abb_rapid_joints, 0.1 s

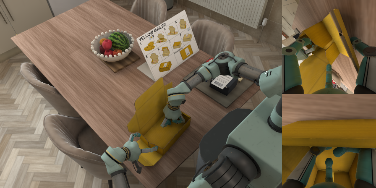R joints 74 16 -100 94 -135 84 83, 476 -7 16, 9 10 -99, -90 43 -3, 10, tips 0 1 144, 17 10 108, -16 9 108. L joints 20 44 -19 102 -120 96 92, 442 206 69, 8 -73 -67, -8 67 -74, 113, tips 0 68 147, 54 -32 146, -54 -31 147. Torso joints 360. Base. Camera -47 526 1127, 54 -38 -75, -66 -75 -9
T_ROB_R: MoveAbsJ [73.9,16.5,-99.7,93.8,-135.1,84.0,82.9], vmax, fine, tool0;
T_ROB_R: g_MoveTo 10.4;
T_ROB_R: Set_thumb [0.0,1.5,144.4];
T_ROB_R: Set_index [16.7,9.7,108.4];
T_ROB_R: Set_middle [-16.2,9.5,107.9];
T_ROB_L: MoveAbsJ [20.0,43.6,-18.9,101.7,-119.5,95.5,92.0], vmax, fine, tool0;
T_ROB_L: g_MoveTo 113.1;
T_ROB_L: Set_thumb [0.0,68.3,146.6];
T_ROB_L: Set_index [54.5,-31.5,146.5];
T_ROB_L: Set_middle [-54.0,-31.2,146.7];
Set_torso [359.9];
Set_base [0.0,0.0,0.0];

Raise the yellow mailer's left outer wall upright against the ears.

T_ROB_R: MoveAbsJ [72.4,16.1,-100.2,92.4,-135.7,82.8,82.9], vmax, fine, tool0;
T_ROB_R: g_MoveTo 25.4;
T_ROB_R: Set_thumb [0.0,-23.6,155.8];
T_ROB_R: Set_index [16.8,9.7,108.3];
T_ROB_R: Set_middle [-16.3,9.6,107.8];
T_ROB_L: MoveAbsJ [21.6,43.2,-17.8,104.2,-118.3,96.6,94.9], vmax, fine, tool0;
T_ROB_L: g_MoveTo 111.4;
T_ROB_L: Set_thumb [0.0,64.3,146.6];
T_ROB_L: Set_index [55.0,-31.6,146.3];
T_ROB_L: Set_middle [-53.8,-31.0,146.2];
